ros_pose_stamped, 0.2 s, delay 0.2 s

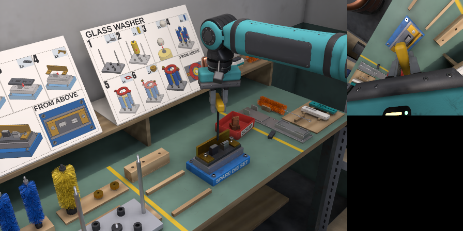R 701 28 216, 0 0 -100, 55 84 0, 19. Camera 19 713 749, 69 -53 -50, -62 -78 -4
pose: {position: {x: 0.7006, y: 0.0285, z: 0.2161}, orientation: {x: -0.285, y: -0.958, z: -0.001, w: 0.002}}
gripper: {position: 0.0193}

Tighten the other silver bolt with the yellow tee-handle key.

pose: {position: {x: 0.7010, y: -0.0035, z: 0.2163}, orientation: {x: 0.174, y: -0.985, z: 0.001, w: 0.000}}
gripper: {position: 0.0005}
